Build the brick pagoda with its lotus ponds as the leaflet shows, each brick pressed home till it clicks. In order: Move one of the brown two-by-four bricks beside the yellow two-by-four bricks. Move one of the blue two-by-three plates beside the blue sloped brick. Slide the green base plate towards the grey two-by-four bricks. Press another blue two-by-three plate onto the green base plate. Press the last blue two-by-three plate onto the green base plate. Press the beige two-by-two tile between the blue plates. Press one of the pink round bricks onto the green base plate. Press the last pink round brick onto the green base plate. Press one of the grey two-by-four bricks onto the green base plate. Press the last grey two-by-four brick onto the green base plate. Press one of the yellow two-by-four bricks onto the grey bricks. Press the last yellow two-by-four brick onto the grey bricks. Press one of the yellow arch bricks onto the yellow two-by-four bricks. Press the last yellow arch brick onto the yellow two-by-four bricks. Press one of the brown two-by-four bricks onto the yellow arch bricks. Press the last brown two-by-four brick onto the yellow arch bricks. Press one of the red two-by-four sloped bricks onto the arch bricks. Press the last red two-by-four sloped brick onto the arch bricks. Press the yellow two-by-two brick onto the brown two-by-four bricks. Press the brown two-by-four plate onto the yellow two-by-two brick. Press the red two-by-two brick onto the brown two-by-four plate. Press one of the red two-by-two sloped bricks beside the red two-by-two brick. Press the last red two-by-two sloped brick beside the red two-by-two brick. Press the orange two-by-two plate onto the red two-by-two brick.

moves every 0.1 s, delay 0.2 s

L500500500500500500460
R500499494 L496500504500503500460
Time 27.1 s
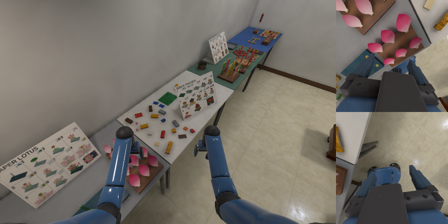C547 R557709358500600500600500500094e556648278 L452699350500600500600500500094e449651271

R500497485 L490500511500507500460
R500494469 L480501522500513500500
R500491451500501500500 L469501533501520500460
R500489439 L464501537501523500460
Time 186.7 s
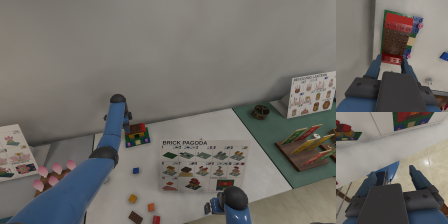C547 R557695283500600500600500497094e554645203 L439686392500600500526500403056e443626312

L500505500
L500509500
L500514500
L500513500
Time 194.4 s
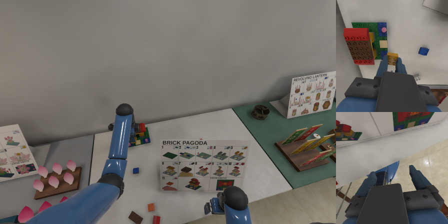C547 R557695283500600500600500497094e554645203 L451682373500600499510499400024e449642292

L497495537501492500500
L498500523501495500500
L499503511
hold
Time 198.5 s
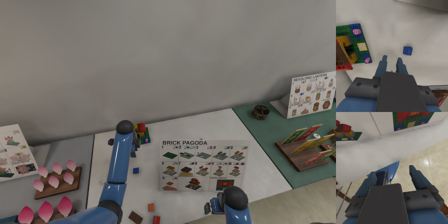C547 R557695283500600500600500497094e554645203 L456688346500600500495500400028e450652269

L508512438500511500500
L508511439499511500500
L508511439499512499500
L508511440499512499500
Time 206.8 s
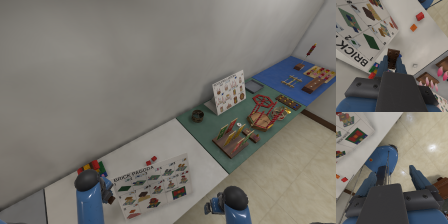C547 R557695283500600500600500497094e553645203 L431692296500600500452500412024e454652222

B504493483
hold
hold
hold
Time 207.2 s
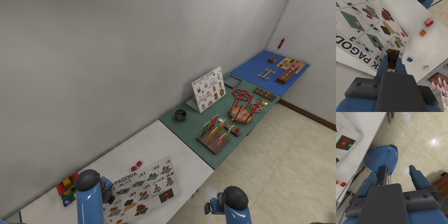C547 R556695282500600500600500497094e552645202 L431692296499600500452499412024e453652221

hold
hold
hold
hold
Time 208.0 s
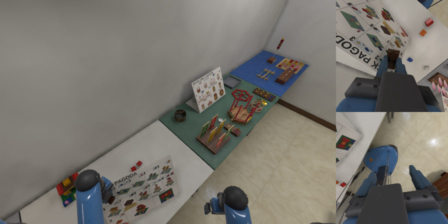C547 R557695283500600500600500497094e553645203 L431692296500600500452500412024e454652222

L533499519500509500500
L546499526500512500500
L554499530500514499500
L557499532500515499500
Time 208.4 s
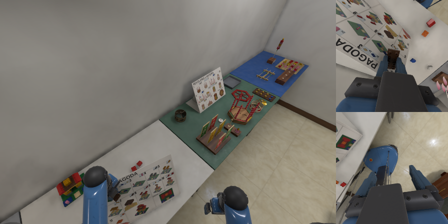C547 R557695283500600500600500497094e554645203 L440692301499600500445500416024e451652224

L557498533500515499500
L557497534500514499500
L556494535500513499500
L555492537500512499500
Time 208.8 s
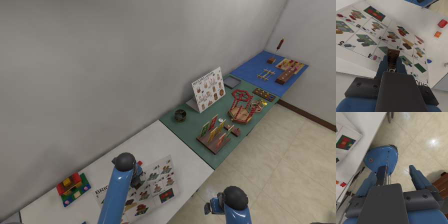C547 R557695283500600500600500497094e554645203 L464692314499600500428499430024e446655240

L552490539500511499500
L548488540501509499500
L534488539501505499500
L516489536
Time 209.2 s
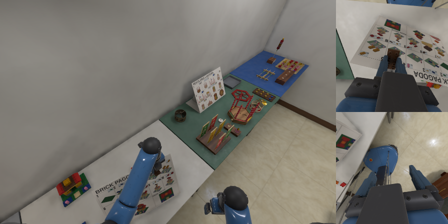C547 R557695283500600500600500497094e554645203 L488689330499600499416499445024e455653261

L488496528500494499500
L462504518500487500500
L446511505501483500500
L439514496501480500500
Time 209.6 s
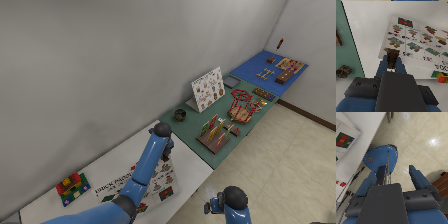C547 R557695283500600500600500497094e553645203 L495685345500600500416500446024e462648276

L435519491500479501500
L433525488500479502500
L431531488501479504500
L430534489501479504500
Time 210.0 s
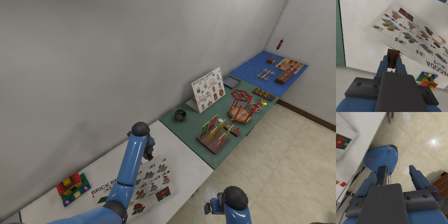C547 R557695283500600501600500497094e553645204 L470688347503600499436501424025e453651273

L434520491501478502500
L451512492501483501500
L480504494
L498499498
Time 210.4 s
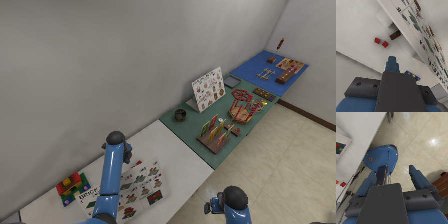C547 R557694282500600500600500497094e554645202 L442699341501600500464500407000e447653262

hold
hold
hold
hold
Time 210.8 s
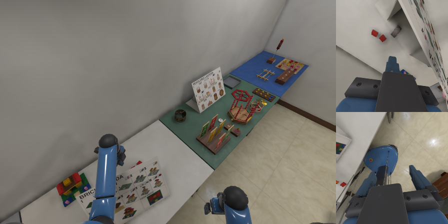C547 R557695283500600500600500497094e553645204 L436700340500600500470501405000e445653262

hold
hold
hold
L507496503500495497540
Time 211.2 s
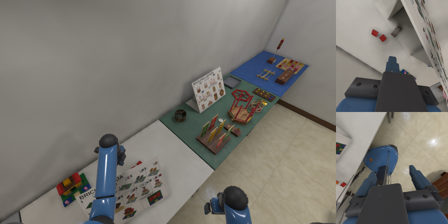C547 R557695283500600500600500497094e554645203 L436700340500600500470500405000e446653261

L514492507499489492540
L522487511497482487540
L530483514495476482540
L535480515493473480540
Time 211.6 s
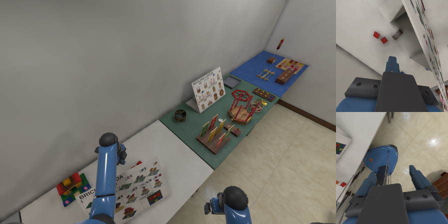C547 R557695283500600500600500497094e554645203 L439698342506600500478501403000e445653263

L538480512490472479500
L541482506486473480500
L542484501483475480500
L539489495482479483500
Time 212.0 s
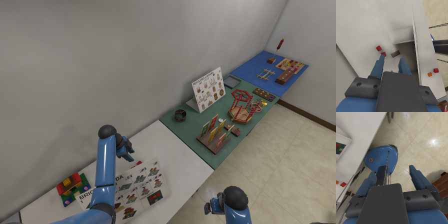C547 R557695283500600500600500497094e554645203 L454690347535594498517491402046e444651271

L534493490482484486500
L524497489485490490500
L515499492490494494500
hold
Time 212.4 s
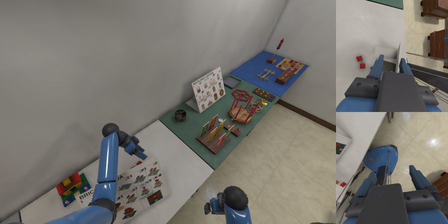C547 R557695283500600500600500497094e554645203 L471685346559580489541459418046e445650273

L502500499
hold
hold
L502506495500500499500
L504513490
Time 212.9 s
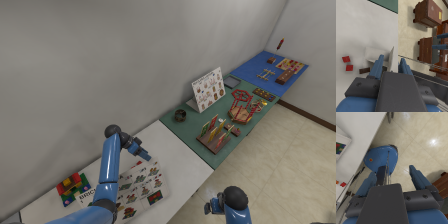C547 R557695283500600500600500497094e554645203 L475685344563576485542450424046e445650273

L506518489
L506520489
L505517491
L504513493
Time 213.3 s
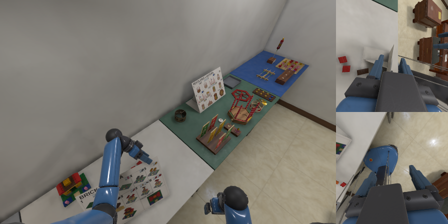C547 R557695283500600500600500497094e554645203 L477690340564575485542450424046e446652269

L502509496
L501505497
hold
hold
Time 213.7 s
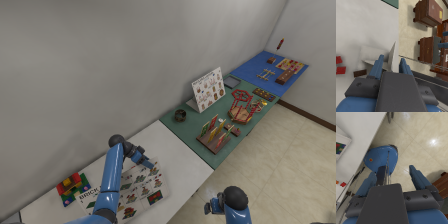C547 R557695283500600500600500497094e554645203 L478696337564575485542450424046e446652266

L500500500
hold
L500500500500500500460
L500500500500500500460
L500500500500500500460
L500500500500500500460
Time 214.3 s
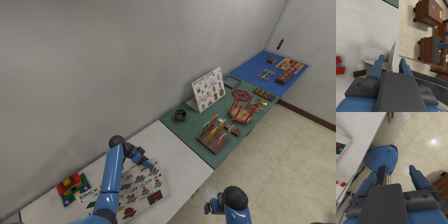C547 R557695283500600500600500497094e554645203 L479697337564575485542450424046e446653266

hold
hold
hold
hold
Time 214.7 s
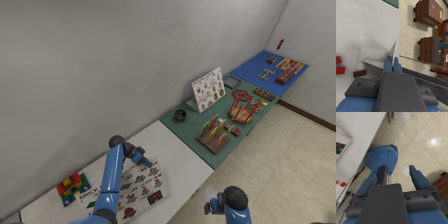C547 R557695283500600500600500497094e554645203 L479697337564575485542450424007e446653266

L500499500
L500498500
L500497500
L501497500499499501500
L502497500
L504498500499498501500
L506499501499497500500
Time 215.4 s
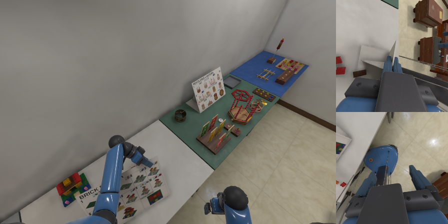C547 R557695283500600500600500497094e554645203 L479696337564575486542450425007e446653265

L507499501499496500500
L507498502499495501500
L507498501499496502500
L507499501498497502500
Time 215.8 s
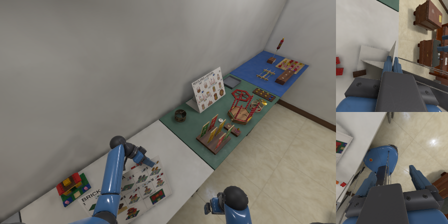C547 R557695283500600500600500497094e554645203 L481696337565575489545450426007e447653264

L506500501498497501500
L504501500
L502502500499499501500
L500502500
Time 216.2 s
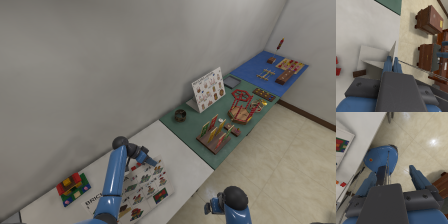C547 R557695283500600500600500497094e554645203 L485696338565575492550450430007e447653263

L499501499
hold
hold
hold
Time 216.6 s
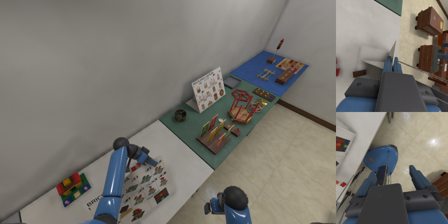C547 R557695283500600500600500497094e554645203 L485697338565575493551450430007e448653262

L500500500500500500538
hold
hold
hold
hold
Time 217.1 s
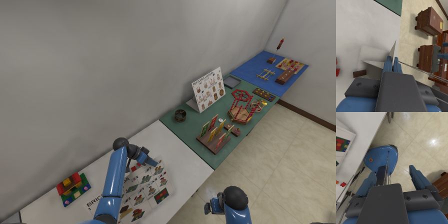C547 R557695283500600500600500497094e554645203 L485697338565575493551450430014e447653262

hold
hold
hold
L499496501
L496489505
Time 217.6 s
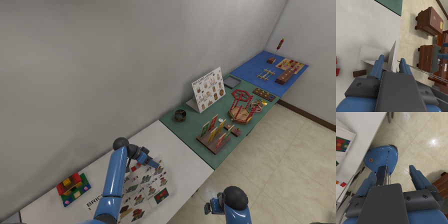C547 R557695283500600500600500497094e554645203 L485697338565575493551450430045e447653262

L492480510
L489471514
L483474516503505501500
L475488515507512503500
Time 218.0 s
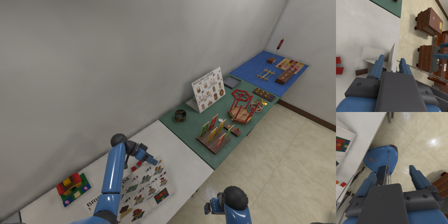C547 R557695283500600500600500497094e554645203 L482690341565575493551450430045e447653265

L469504513510519503500
L467517509512525503500
L468526504514528504500
L470531499514529504500
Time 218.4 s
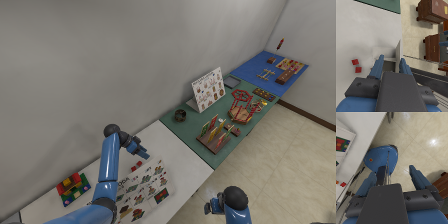C547 R557695283500600500600500497094e554645203 L471687348561579489535461415045e445650274

L473533496514529503500
L476535493513529502500
L478537491512530501500
L478537491511531501500
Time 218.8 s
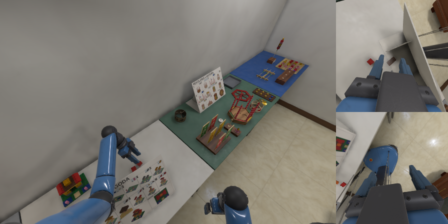C547 R557695283500600500600500497094e554645203 L458701347550584481495481402045e442648279

L479539491510530501500
L481543490509529500500
L486543491507524499500
L494540493504515500500
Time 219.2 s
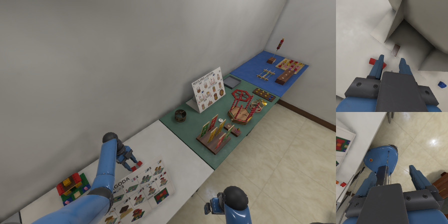C547 R557695283500600500600500497094e554645203 L449719343540588473451495413045e440647282

L499533495502507500500
L501522497
L502511499
L501504499
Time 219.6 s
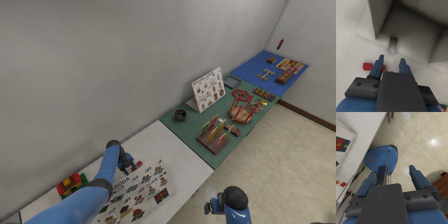C547 R557695283500600500600500497094e554645203 L446735340535589470435500424045e439643289

hold
L500500500
hold
hold
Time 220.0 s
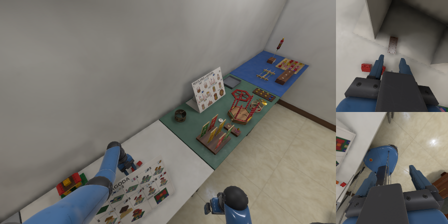C547 R557695283500600500600500497094e554645203 L446737339535589470435500424045e439642291

hold
R500500500
R500505500e500505500 L500505500e500505499
R500512500e500512500 L500512500e500513499
R500515500e500517500 L500515500e501517499
R500513500e500514500 L500513500e501515499
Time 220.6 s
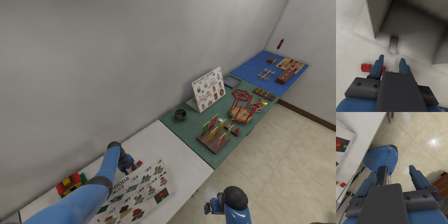C547 R557695283500600500600500497094e554644203 L446738340535589471435500424045e439641291

Re500507500 L500507500e500508499
hold
R500500499
hold
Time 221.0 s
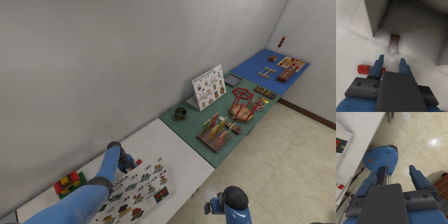C547 R557694283500600500600500497094e554645203 L446737339535589470435500424045e439642290

hold
L504505497
L508511494500501501500
L510514491
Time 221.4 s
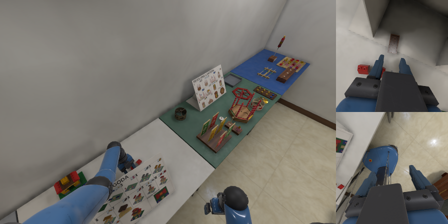C547 R557695283500600500600500497094e554645203 L447737340535589471435500424045e439642291

L510513492500500500500
R500500500 L508511493
L506509494
L505507495
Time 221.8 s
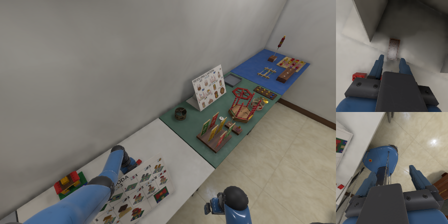C547 R557695283500600500600500497094e554645203 L451743336534589470434500425045e440642291

L503505497
L501503499
hold
hold
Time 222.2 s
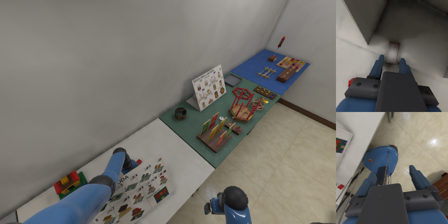C547 R557695283500600500600500497094e554645203 L453746334534589470434500425045e441642291

L500499500500500500460
L500499500500500500460
L500500500500500500460
hold
L500500500500500500469
hold
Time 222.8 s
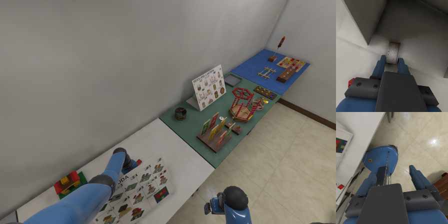C547 R557695283500600500600500497094e554645203 L453746334534589470434500425031e441642292

L500499500
L499497501
L497494502
L493489505
L489485509
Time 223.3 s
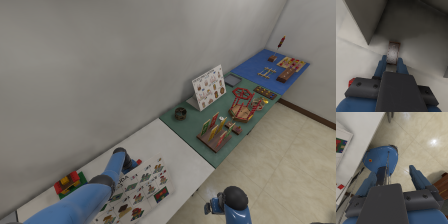C547 R557695283500600500600500497094e554645203 L453746335534589470434500425031e441642291

L488482511
L489483510
L493490506
hold
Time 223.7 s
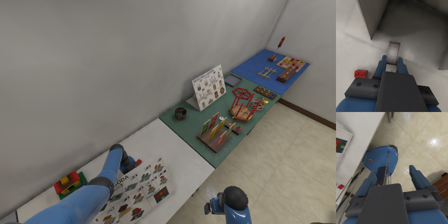C547 R557695283500600500600500497094e554645203 L448740338534589470434500425031e440643290

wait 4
L501500500
hold
hold
hold
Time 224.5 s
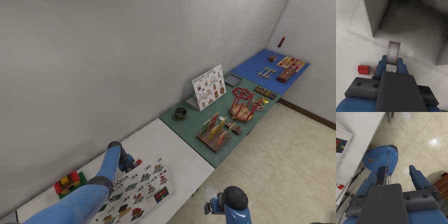C547 R557695283500600500600500497094e554645203 L447737340534589470434500425031e439642291

L495497499499494502500
L489494498498487504500
L482490496497479507500
L476487494496471509500
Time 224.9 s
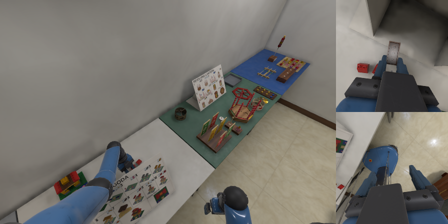C547 R557695283500600500600500497094e554645203 L445736339534590471440498420031e439643289

L473485492495467508500
L472485491495466508500
L473486491497465507500
L474487489498464505500
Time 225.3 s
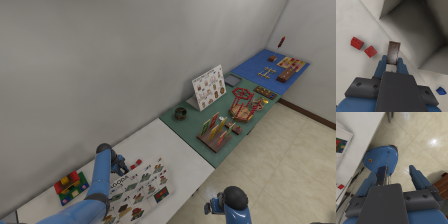C547 R557695283500600500600500497094e554645203 L435730337534592481481487403031e438648278

L475488487499464503500
L476489486500464502500
L478490485500463500500
L478491484500463499500
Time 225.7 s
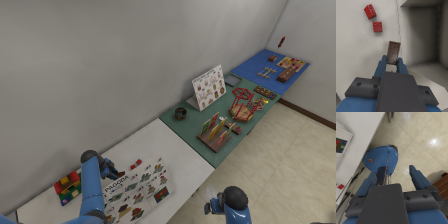C547 R557695283500600500600500497094e554645203 L423725332533594498536485408031e438652265

L478493484501464497500
L479494484502464495500
L479495483502464493500
L479496483502465491500
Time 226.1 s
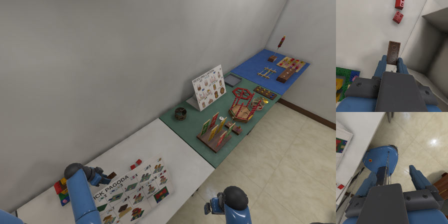C547 R557695283500600500600500497094e554645203 L413721325532593518580484442031e442654253

L479498483502466489500
L480499481503466487500
L481499481503466486500
L482499481503467484500
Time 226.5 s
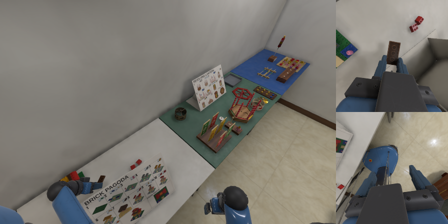C547 R557695283500600500600500497094e554645203 L404719317531587538595471490031e447655246

L483499482503468483500
L485500482503469482500
L488499483503470481500
L490498484503471480500
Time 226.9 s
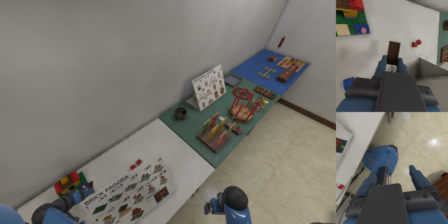C547 R557695283500600500600500497094e554645203 L396719309527577557578447534031e451655244

L492498486503472479500
L493498487503473478500
L492497488504474477500
L491497489505475476500
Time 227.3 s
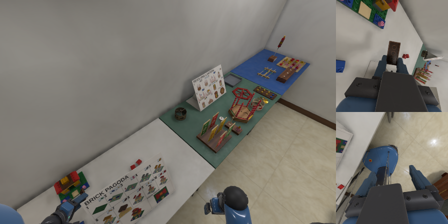C547 R557695283500600500600500497094e554645203 L391718302521566572536426558031e453655244

L489498490505475476500
L488497491505476475500
L487496492506478474500
L485496492507479473500
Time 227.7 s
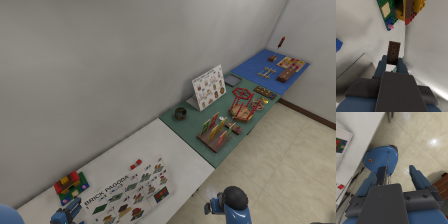C547 R557695283500600500600500497094e554645203 L387717297513554583483419556031e453655245

L484496493507480473500
L482495495508481472500
L482495496509483471500
L481495496509484471500
